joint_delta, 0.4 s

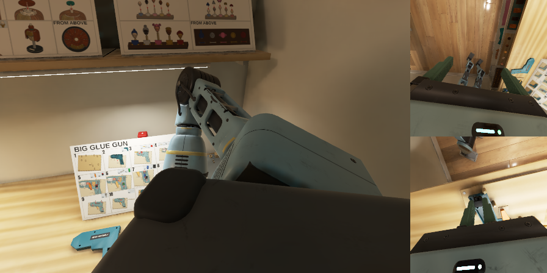R joints -56 132 8 139 42 -35 -21, 206 -302 57, -5 8 -100, 84 54 0, 18. L joints 110 44 -68 97 -81 115 -100, 456 252 429, 0 -1 -100, 41 -91 1, 110. Torso joints 496. Base. Head -70 34. Camera 72 -84 660, 28 -78 -55, -94 -34 0

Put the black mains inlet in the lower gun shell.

R474496512491485495507495 B500500500
